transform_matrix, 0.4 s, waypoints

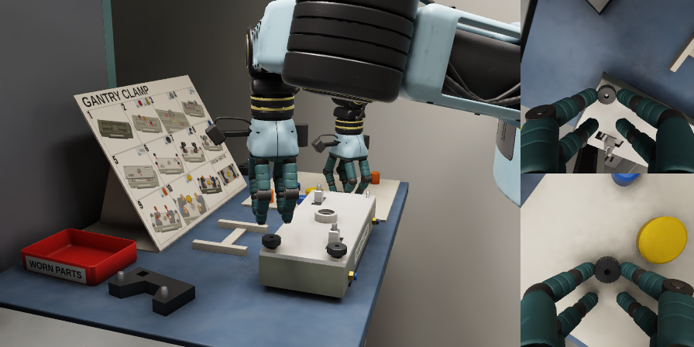R 398 -306 16, 0 0 -100, 74 -67 0, 24, tips 19 -20 131, 19 20 131, -19 18 130, -19 -18 130. L 425 145 118, 0 0 -100, 47 -88 0, 18, tips 19 17 131, 19 -17 131, -19 -17 131, -19 17 131. Base. Camera 200 834 370, 32 -91 -26, -94 -33 0
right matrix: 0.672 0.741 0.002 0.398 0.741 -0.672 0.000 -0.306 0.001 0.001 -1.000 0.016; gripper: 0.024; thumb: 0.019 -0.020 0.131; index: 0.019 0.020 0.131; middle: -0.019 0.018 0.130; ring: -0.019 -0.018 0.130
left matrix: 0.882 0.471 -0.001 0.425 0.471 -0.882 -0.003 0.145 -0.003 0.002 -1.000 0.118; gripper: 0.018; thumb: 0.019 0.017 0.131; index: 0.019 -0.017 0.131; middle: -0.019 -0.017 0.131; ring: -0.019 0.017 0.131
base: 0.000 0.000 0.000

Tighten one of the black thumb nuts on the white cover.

right matrix: 0.629 0.777 0.000 0.396 0.777 -0.629 0.001 -0.299 0.001 0.000 -1.000 0.037; gripper: 0.006; thumb: 0.019 -0.008 0.128; index: 0.019 0.003 0.126; middle: -0.019 0.003 0.126; ring: -0.019 -0.003 0.126
left matrix: 0.700 0.715 0.002 0.425 0.715 -0.700 0.000 0.146 0.001 0.001 -1.000 0.110; gripper: 0.019; thumb: 0.019 0.017 0.130; index: 0.019 -0.018 0.130; middle: -0.019 -0.018 0.130; ring: -0.019 0.018 0.130
